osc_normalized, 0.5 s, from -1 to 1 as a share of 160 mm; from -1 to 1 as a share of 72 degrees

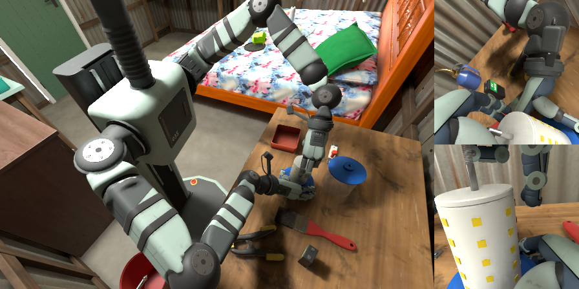R 511 48 794, 31 76 -57, 93 -37 0, 81, tips 15 -23 97, 19 89 104, 4 92 104, -9 91 102. L 507 50 892, 0 1 -100, -6 100 1, 66, tips 12 0 105, 20 -79 106, 6 -79 106, -8 -34 55. Base. Camera 433 -351 1398, -31 59 -75, 93 36 -10

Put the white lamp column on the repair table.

[0.001, -0.002, 0.000, 0.000, 0.000, 0.000, -1.00, -0.008, -0.001, -0.002, 0.000, 0.000, 0.000, 0.000, 0.000, 0.000, 0.000, 0.000, 0.000, 0.006, 0.010, 0.009, -0.005, 0.003, -0.791, -0.64, 0.000, 0.000, 0.000, 0.000, 0.000, 0.000, 0.000, 0.000, 0.000, 0.000, 0.000, 0.000, 0.000, 0.000, 0.000]
